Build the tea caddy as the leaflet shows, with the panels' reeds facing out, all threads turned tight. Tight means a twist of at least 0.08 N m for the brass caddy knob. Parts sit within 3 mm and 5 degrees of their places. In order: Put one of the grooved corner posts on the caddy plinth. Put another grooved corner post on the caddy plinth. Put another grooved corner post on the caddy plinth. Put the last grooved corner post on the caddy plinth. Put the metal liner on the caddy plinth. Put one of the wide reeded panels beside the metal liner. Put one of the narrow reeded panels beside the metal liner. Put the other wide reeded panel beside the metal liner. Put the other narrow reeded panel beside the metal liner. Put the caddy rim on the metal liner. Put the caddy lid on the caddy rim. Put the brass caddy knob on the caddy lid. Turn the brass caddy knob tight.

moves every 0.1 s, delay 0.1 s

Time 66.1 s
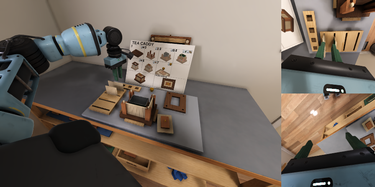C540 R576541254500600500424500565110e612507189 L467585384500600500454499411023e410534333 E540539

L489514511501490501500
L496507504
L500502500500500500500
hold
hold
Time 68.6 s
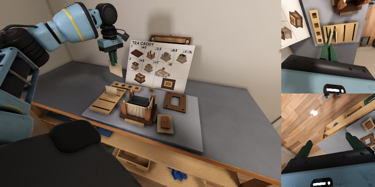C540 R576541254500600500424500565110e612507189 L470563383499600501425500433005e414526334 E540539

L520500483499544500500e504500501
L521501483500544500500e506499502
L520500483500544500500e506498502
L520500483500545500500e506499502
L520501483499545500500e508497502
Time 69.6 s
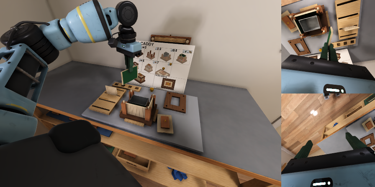C540 R576541254500600500424500565110e612507189 L492563363499600500443499582005e422525336 E540539

L520500483499544500500
L520500483500544500500
L519500484500541500500
L517501486500537500500e511498502
L512508490500528499500e506499501
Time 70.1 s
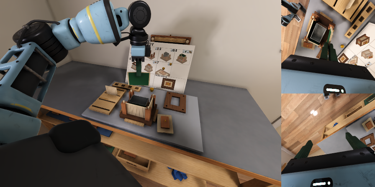C540 R576541254500600500424500565110e612507189 L502563354499600500518500598005e429524337 E540539

L507515494500517500500e503505502
L503518497500508500500e500508502
L501516500
L500510500
hold
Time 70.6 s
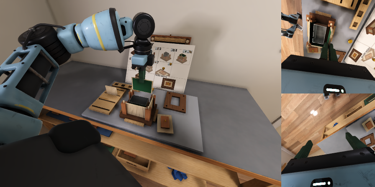C540 R576541254500600500424500565110e612507188 L504571353500600500534500594005e430526338 E540539

L500500500
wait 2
L500501500
L500502500
L500504500
L500505500
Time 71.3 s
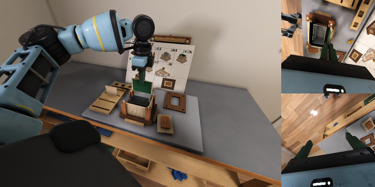C540 R576541254500600500424500565110e612507189 L504572353500600500534500594005e429527338 E540539

L500506500
L500506500
L500505500
L500505500
L500506500
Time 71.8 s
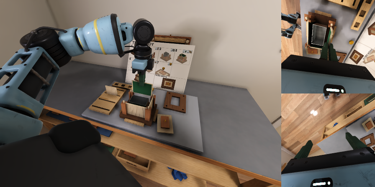C540 R576541254500600500424500565110e612507189 L504575353500600500534500594005e429528338 E540539

L500506500
hold
hold
hold
L500506500
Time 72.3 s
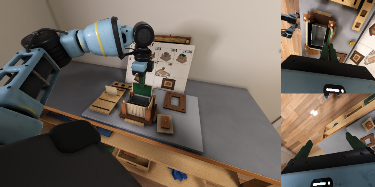C540 R576541254500600500424500565110e612507189 L504576353500600500534500594005e429529339 E540539

L500514500
L499521500
L499523500
L500523500e499506501
L501521500
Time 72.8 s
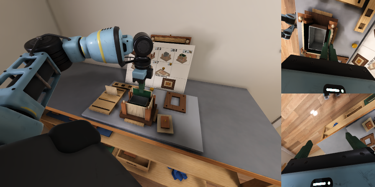C540 R576541254500600500424500565110e612507189 L504587353500600500534500594005e428533339 E540539

L500516500
L500511500
hold
hold
L500501500500500500510
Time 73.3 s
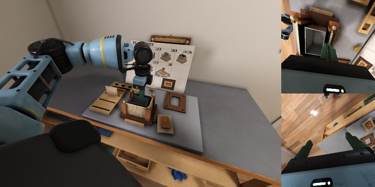C540 R576542254500600500424500565110e613507189 L504592353500600500534500594005e428535340 E540539

L500501500500500500505
L500499500
L500490500
L500480500
L500476500
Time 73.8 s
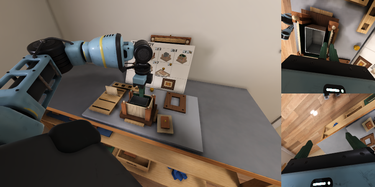C540 R576541254500600500424500565110e613507189 L504588353500600500534500594010e428534339 E540539

L499478501500500500513
L493487504
L483496509
L467500517e473502493
L452500524e462505489
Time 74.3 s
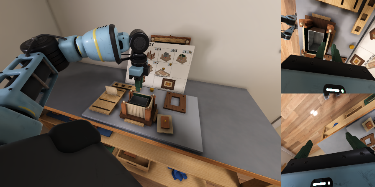C540 R576541254500600500424500565110e612507189 L496582357500600500534500594023e422532338 E540539

L443500528e458509486
L440501529e461511485
L442508528e466512485
L447515526
L461519519
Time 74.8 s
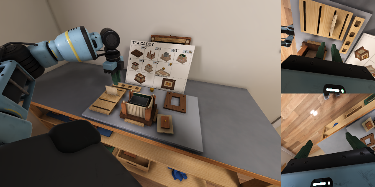C540 R576541254500600500424500565110e612507189 L466585372500600500534500594023e402538330 E540539

L476518512
L490511506
hold
L500500500
hold
L500500500
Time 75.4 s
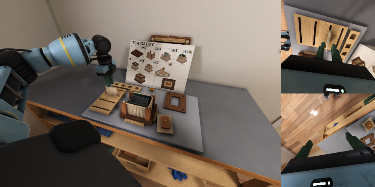C540 R576541254500600500424500565110e612507189 L459590376500600500534500594023e399541328 E540539

L500504500
L500509499
L500513499
L500515500
L500512500
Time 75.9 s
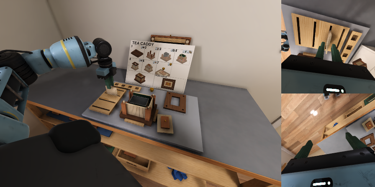C540 R576541254500600500424500565110e612507189 L459595375500600500534500594023e399542328 E540539

L500507500500500500478
L500503500
hold
hold
L500499500
L500490500
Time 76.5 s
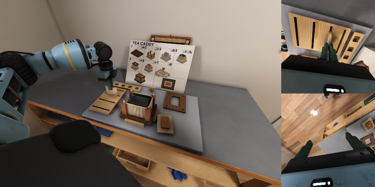C540 R576541254500600500424500565110e612507189 L459597375500600500534500594005e399542328 E540539

L500478500
L500463500
L501451499500501500500
L504447496500506500500e508484503
L509449492500514500500e510483504
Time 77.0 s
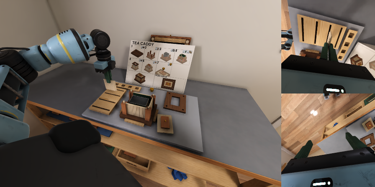C540 R576541254500600500424500565110e612507189 L459579375500600500535500594005e400537329 E540539

L517459484500526501500e512485505
L523472477499536501500e512488505
L527485474499543500500e510491504
L529496472500546500500
L529501471500547500500
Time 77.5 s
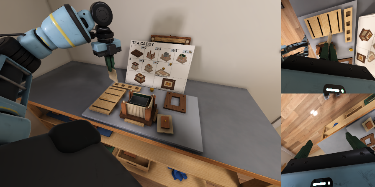C540 R576541254500600500424500565110e612507189 L471563364499600500583501556005e406531331 E540539

L529501471499547500500
L528500473499545500500e513494505
L525501475500541500500
L518508481500530499500
L511515489500518499500
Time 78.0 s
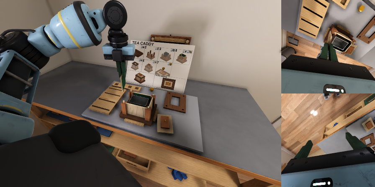C540 R576541254500600500424500565110e612507189 L485563349499600500597501477005e413530334 E540539

L504518496499508500500
L501517499
L500511500500500500500
hold
hold
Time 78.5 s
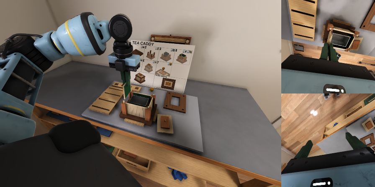C540 R576541254500600500424500565110e612507189 L487571347500600500594500466005e413532334 E540539

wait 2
L500501500
L500503500
L500505500
L500505500
L500505500
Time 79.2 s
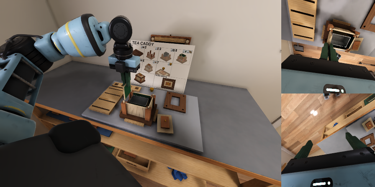C540 R576541254500600500424500565110e612507189 L487572347499600500594500466005e413533335 E540539

L500506500
L500506500
L500505500
L500505500
L500505500
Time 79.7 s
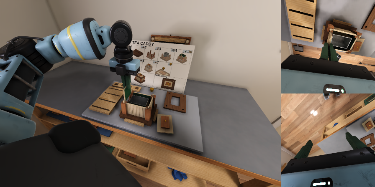C540 R576541254500600500424500565110e612507189 L487575347500600500594500466005e412534335 E540539

hold
hold
hold
L500506500
L500514500
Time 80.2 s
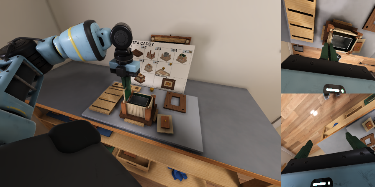C540 R576541254500600500424500565110e612507189 L487576347500600500594500466005e412534335 E540539

L500520500e497502499
L499523499
L500522500
L500521500
L500516500
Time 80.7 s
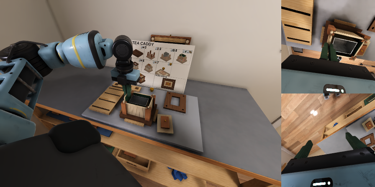C540 R576541254500600500424500565110e612507189 L487588347499600500594500466005e411537335 E540539

L500511500
L500505500
hold
hold
L500501500500500500510
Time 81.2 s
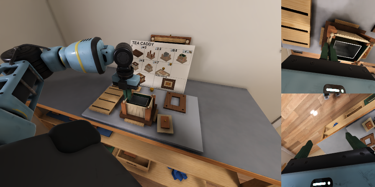C540 R576541254500600500424500565110e612507189 L487592347500600500594500466005e411538335 E540539

L500501500500500500505
hold
L500500500
L500493500
L500482500
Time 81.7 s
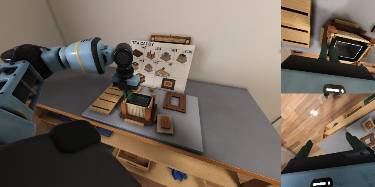C540 R576541254500600500424500565110e612507189 L487591347500600500594500466010e411538334 E540539

L504474501500500500540
L511472503500500500540
L524479508500500500540
L539490513500500500528e537488511
L550498516e550488512
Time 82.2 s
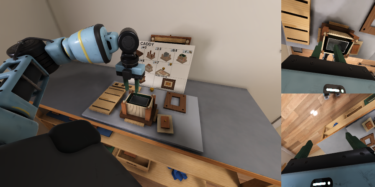C540 R576541254500600500424500565110e613507189 L497580350500600500594500466052e422533338 E540539

L557500518e556492510
L560504519e562497507
L561510519e565501503
L559521519e561506498
L555534518501499499500
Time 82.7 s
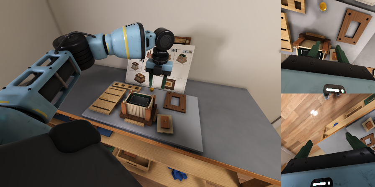C540 R576541254500600500424500565110e612507189 L529584360499600500594500466052e455532340 E540539

L543543514
L529544510
L515538506
L506527502
L501514501
